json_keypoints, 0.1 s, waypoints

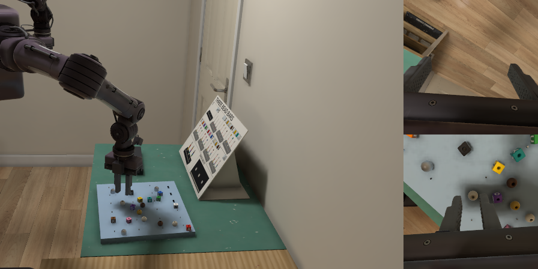R 340 -368 69, 0 0 -100, 56 -83 0, 25. L 350 373 320, 0 0 -100, 0 100 0, 110. Base. Camera -267 -1477 764, 59 72 -36, 79 -61 8
{"right": {"points": [339.7, -367.6, 189.4, 327.4, -348.9, 69.4, 352.4, -386.2, 69.4]}, "left": {"points": [349.8, 372.6, 440.5, 349.6, 437.5, 320.4, 349.6, 307.5, 320.5]}, "base": [0.0, 0.0, 0.000]}

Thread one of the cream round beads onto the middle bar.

{"right": {"points": [336.7, -373.3, 181.4, 323.9, -355.0, 61.4, 349.2, -392.0, 61.4]}, "left": {"points": [350.6, 373.8, 439.8, 350.4, 438.6, 319.7, 350.4, 308.6, 319.9]}, "base": [0.0, 0.6, 0.001]}
